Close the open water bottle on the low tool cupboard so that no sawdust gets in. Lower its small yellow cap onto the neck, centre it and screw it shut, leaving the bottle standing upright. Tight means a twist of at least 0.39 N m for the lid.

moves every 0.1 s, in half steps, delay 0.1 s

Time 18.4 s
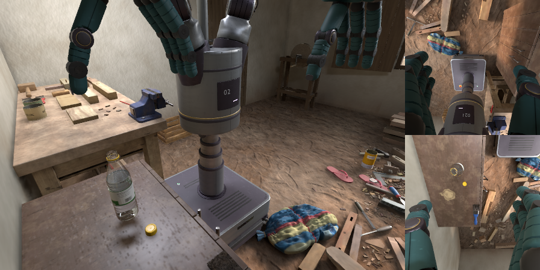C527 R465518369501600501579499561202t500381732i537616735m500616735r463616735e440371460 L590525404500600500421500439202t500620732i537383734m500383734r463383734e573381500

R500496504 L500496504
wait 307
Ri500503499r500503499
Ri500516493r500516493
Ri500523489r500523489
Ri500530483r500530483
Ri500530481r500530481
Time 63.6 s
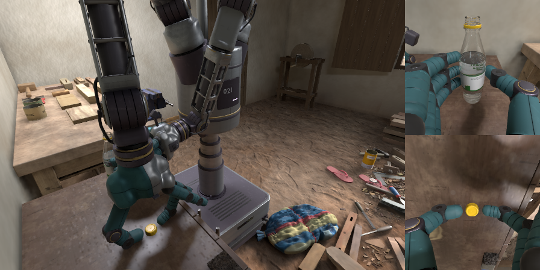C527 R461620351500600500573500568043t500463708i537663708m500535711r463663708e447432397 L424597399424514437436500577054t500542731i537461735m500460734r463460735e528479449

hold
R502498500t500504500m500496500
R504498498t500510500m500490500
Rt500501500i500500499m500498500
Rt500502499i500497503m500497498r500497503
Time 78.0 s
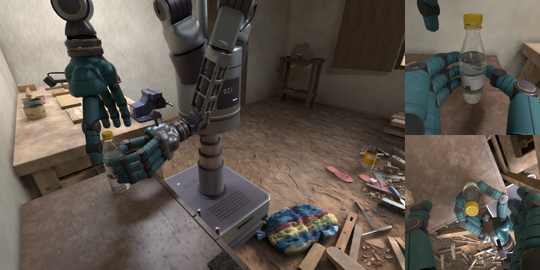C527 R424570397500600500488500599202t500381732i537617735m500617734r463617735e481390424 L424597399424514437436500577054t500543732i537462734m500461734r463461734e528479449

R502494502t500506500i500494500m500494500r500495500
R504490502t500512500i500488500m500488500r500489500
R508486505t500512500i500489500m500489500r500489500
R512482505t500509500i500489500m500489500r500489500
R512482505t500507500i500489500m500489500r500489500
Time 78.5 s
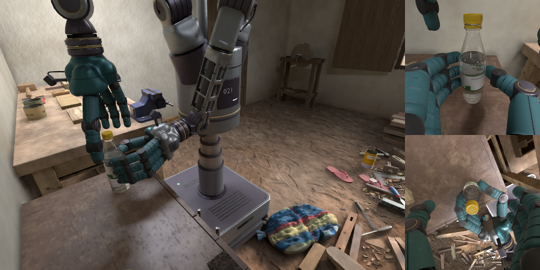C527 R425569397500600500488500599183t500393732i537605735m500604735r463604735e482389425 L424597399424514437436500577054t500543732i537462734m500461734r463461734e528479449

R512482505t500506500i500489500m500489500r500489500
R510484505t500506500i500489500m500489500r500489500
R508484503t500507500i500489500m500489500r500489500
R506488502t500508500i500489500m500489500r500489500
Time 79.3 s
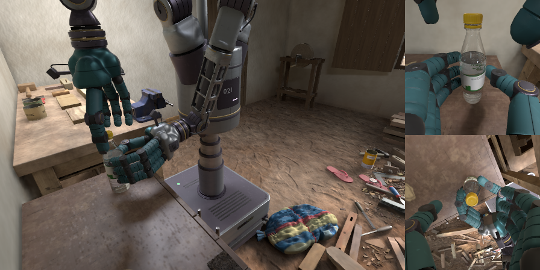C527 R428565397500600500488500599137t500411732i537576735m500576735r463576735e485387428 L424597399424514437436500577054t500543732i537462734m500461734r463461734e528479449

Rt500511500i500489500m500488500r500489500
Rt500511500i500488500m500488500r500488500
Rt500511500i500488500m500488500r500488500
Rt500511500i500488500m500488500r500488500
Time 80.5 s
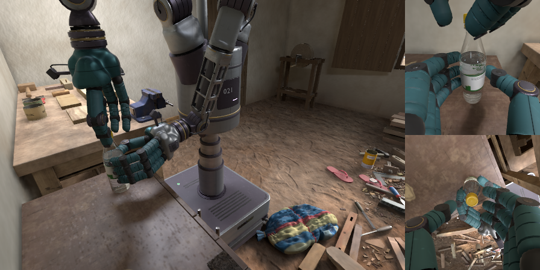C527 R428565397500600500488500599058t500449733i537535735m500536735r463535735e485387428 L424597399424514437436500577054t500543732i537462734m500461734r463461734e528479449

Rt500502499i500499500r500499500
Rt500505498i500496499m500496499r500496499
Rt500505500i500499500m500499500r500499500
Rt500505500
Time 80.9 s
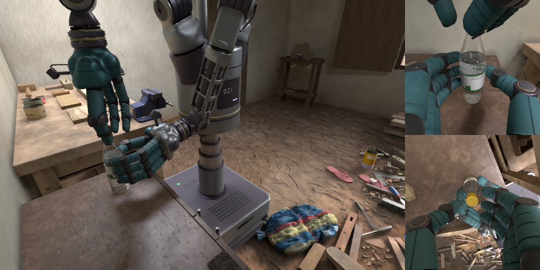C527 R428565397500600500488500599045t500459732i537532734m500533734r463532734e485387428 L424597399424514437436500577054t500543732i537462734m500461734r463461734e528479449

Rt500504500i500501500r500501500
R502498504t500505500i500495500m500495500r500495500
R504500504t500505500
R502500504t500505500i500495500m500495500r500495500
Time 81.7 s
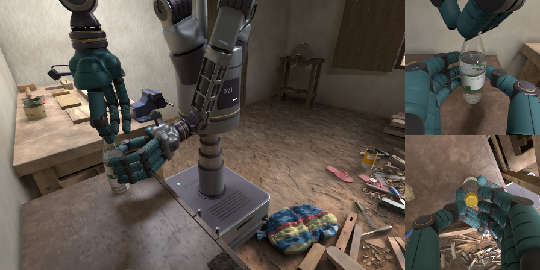C527 R428566397500600500488500599025t500470732i537524735m500524735r463524735e485387428 L424597399424514437436500577054t500543732i537462734m500461734r463461734e528479449

Rt500505500i500495500m500495500r500495500
Rt500505500i500495500m500495500r500495500
Rt500499500i500495500m500494500r500495500
Ri500495500m500500499r500495500
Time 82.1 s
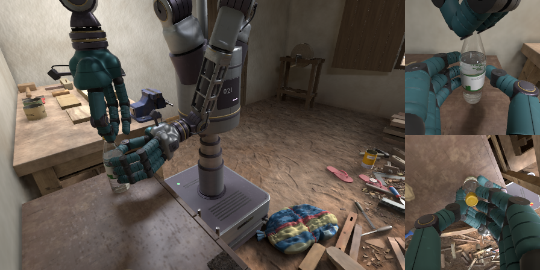C527 R428566397500600500488500599018t500473732i537518735m500520735r463518735e485387428 L424597399424514437436500577054t500543732i537462734m500461734r463461734e528479449

Ri500495500m500500499r500495500
Ri500494500r500495500
Ri500499500r500494500
Rt500507498i500497498m500497499r500498499
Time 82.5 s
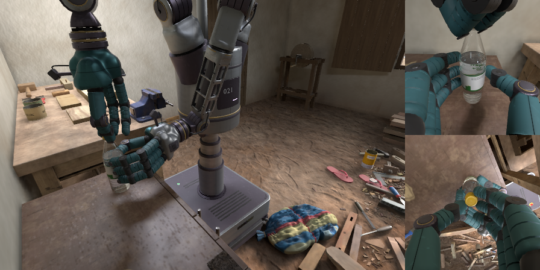C527 R428566397500600500488500599020t500471732i537514735m500520735r463511735e485387428 L424597398424514437436500577054t500543732i537462734m500461734r463461734e528479449

Rt500515495i500493497m500493498r500495497
Rt500522491i500488495m500488496r500492495
Rt500515494i500491496m500491497r500496498
Rt500513495i500490496m500491497r500498499
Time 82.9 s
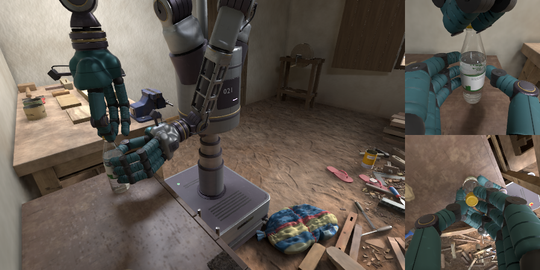C527 R428566397500600500488499599014t500476731i537514735m500519734r463505731e485388427 L424597399424514437436500577054t500543732i537462734m500461734r463461734e528479449

Ri500489496
R500494502498506500500
R500494500498518500500
R500496500498526500500
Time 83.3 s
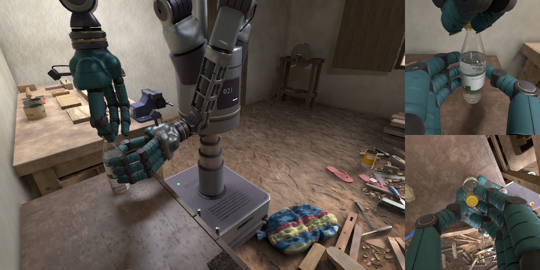C527 R428566397500600500493500600015t500476731i537514735m500519734r463505731e486388427 L424597399424514437436500577054t500543732i537462734m500461734r463461734e528479449

R500496500500528500500t500515494i500489495m500489496r500499500
R500494500500528500500t500517494i500487495m500488496r500498500
R500496500500528502500t500519492m500487495r500497499
R500494500498528502500i500487495r500497499
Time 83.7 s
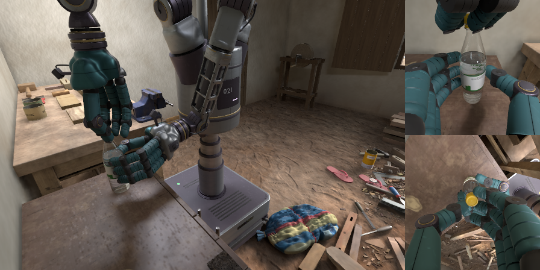C527 R428566396500600501513499599014t500476731i537513735m500519734r463503731e491391425 L424597399424514437436500577054t500543732i537462734m500461734r463461734e528479449

R500494500498528500500t500516494i500488495m500488496r500499500
R500494500498530500500t500513495i500489495m500490496r500502500
R498496500500530500500t500515494i500488495m500488496r500501500
R500494500500528500500t500517493i500487495m500487495r500499500
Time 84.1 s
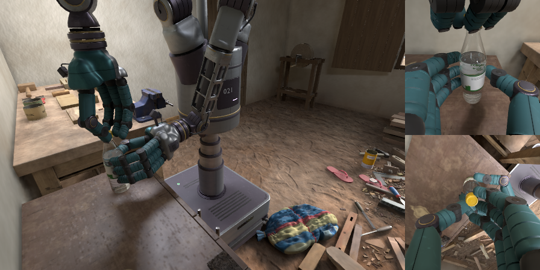C527 R428566395500600501532499595014t500476731i537513735m500519734r463503730e495393424 L424597399423514437437501578054t500543732i537462734m500461734r463461734e528479449

R498494500498528500500t500518492i500486494
R498496500498530502500 Li500511497m500512496r500512497
R498494500498530502500t500518493m500487495r500499499
R500494500500526500500
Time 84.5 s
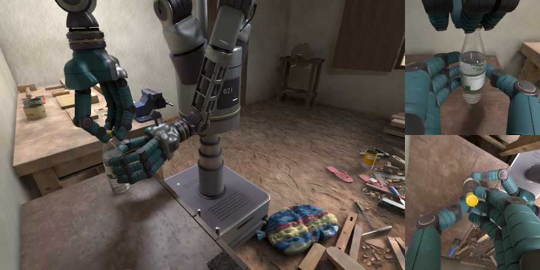C527 R428566395499600500550500587013t500477731i537513735m500519734r463501730e498396422 L424597399423514438437501578054t500543732i537462734m500461734r463460734e528479449

R498494500500518500500i500487495
R498496502500514500500
R500494502498512500500
R500494504498512500500
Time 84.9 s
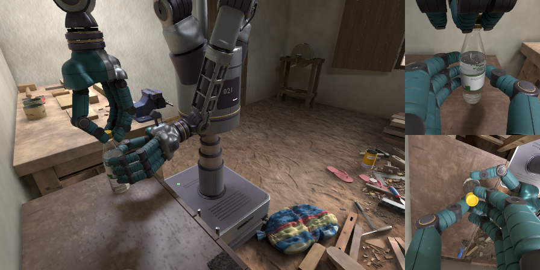C527 R428566394500600501558499582013t500477731i537513735m500519734r463501730e499398421 L424597399423514438438501578054t500543731i537462734m500461734r463460734e528479449

R498494504498512500500
R502496504500498500500 L500494502500500500500
hold
R502496502
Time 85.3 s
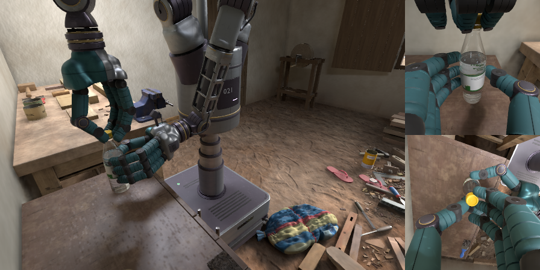C527 R428566394500600501557499582013t500477731i537513735m500519734r463501730e499397421 L424597399422514439439501579054t500543731i537462734m500461734r463460734e528478449

L500496504
hold
hold
hold
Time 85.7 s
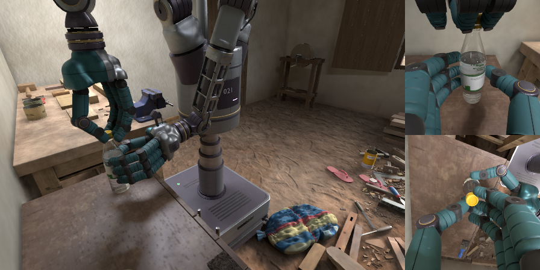C527 R428566394500600501557499582013t500477731i537513735m500519734r463501730e499398421 L424597399422514439439501579054t500543731i537462734m500461734r463460734e528479448

hold
hold
hold
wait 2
R502496504498500500500t500510496i500492497m500491497 Lt500487497i500507498m500508498r500508498
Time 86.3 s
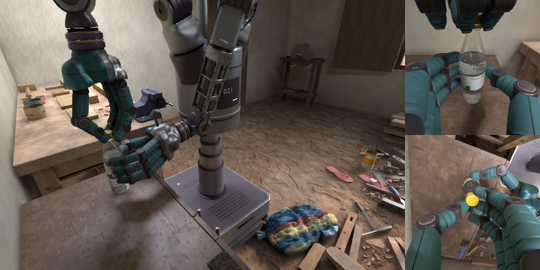C527 R428566394500600501557499582013t500477731i537513735m500519734r463501730e499398421 L424597399422514439439501579054t500543731i537462734m500461734r463460734e528479448

R502496504498494500500t500502499i500499499m500498499 Lt500498500i500501500m500501500r500501500
R502496504500492500500t500499500i500501500m500501500r500501500 Lt500501500i500499500m500499500r500499500
R502496504500492500500t500499500i500501500m500502500r500502500 Lt500501500i500499500m500499500r500499500
R502496504500492500500t500498500i500502500m500502500r500503500 Lt500502500i500499500m500499500r500499500
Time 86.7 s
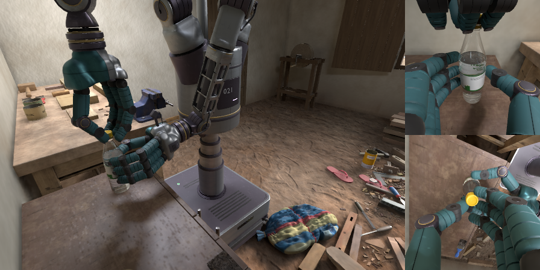C527 R428566394500600501552499585017t500475731i537515735m500520735r463502730e499397422 L424597399422514439438501579059t500545732i537459735m500458735r463457735e528479449

R502496504498492500500t500498500i500502500m500503500r500503500 Lt500502500i500498500m500498500r500499500
R500496504498494500500t500492500i500511499m500508500r500514502 Lt500507500i500492500m500493500r500493500
R500494504500496500500t500484500i500512498m500512500r500521503 Lt500514500i500486500m500486500r500486500
R500486504t500478500i500522499m500515500r500521503 L507496509t500517500i500483500m500484500r500483500
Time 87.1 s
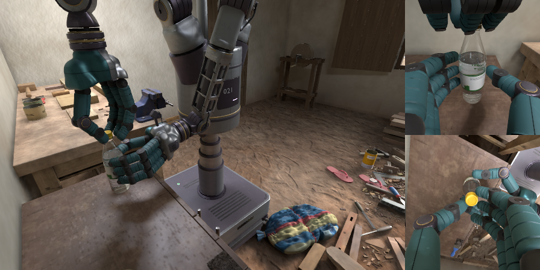C527 R428566395500600501548500588032t500467731i537524734m500528735r463515731e497396422 L424597399423514438438501578073t500552732i537451735m500451735r463450735e528479449

R502476502500498500500t500480501i500521501m500517500r500523503 L517496513t500518500i500483500m500483500r500483500
R502460504t500483500i500521501m500517500r500524502 L529494522t500513500i500487500m500487500r500488500
R502448504t500490500m500512500r500522501 L536492530
R502436504t500496500 L548490539e522494495
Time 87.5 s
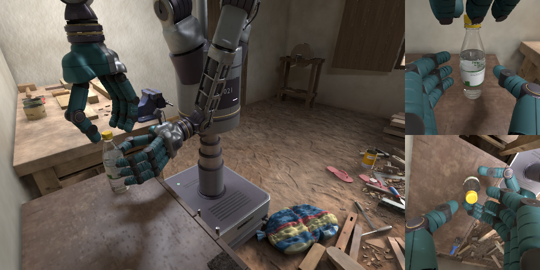C527 R428559395500600500547500588074t500446732i537548735m500548735r463544734e500392427 L429597402423514438437501578107t500569732i537434735m500434735r463434735e531478448

R500430502t500501500i500502500 L557490546e524496496
R500428502 L561490548e526498496
R500428502 L559490546e528502496
R500434502 L555492544e526504496
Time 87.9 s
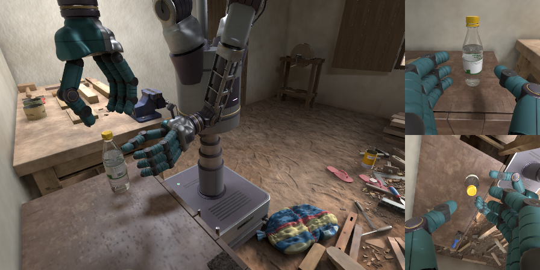C527 R428546395500600500547500588076t500446732i537550735m500550735r463550734e505387435 L440595411423515438437501578109t500570732i537433735m500433735r463433735e536475447

R498442502 L548492539
R500456502 L536492530
R500470504 L525494520
R500484504 L511496511
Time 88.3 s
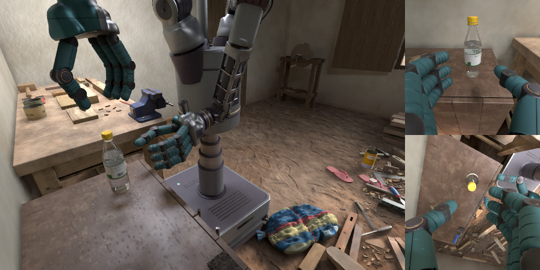C527 R428537395500600500547500588075t500446732i537550735m500550735r463550734e508385439 L448594418423515438437501578109t500570732i537433735m500433735r463433735e541475447

hold
hold
hold
hold
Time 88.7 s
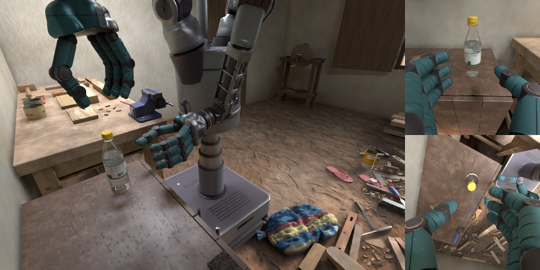C527 R428536395500600501547499588075t500446732i537550735m500550735r463550734e509385439 L449594418423514438438501578109t500570732i537433735m500433735r463433735e541476447

hold
hold
hold
hold
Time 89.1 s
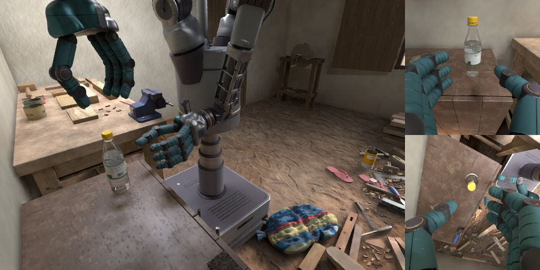C527 R428536395500600501547499588075t500446732i537550735m500550735r463550734e509385439 L449594418423514438438501578109t500570732i537433735m500433735r463433735e541476447

hold
hold
hold
hold
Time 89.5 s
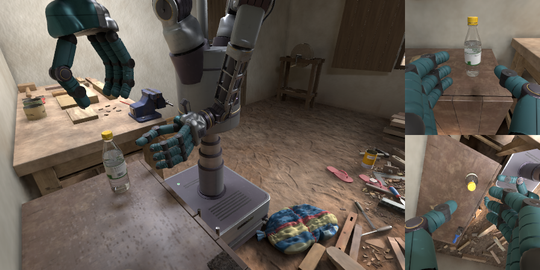C527 R428536395500600501547499588075t500446732i537550735m500550735r463550734e509385439 L449594418423514438438501578109t500570732i537433735m500433735r463433735e541476447

done
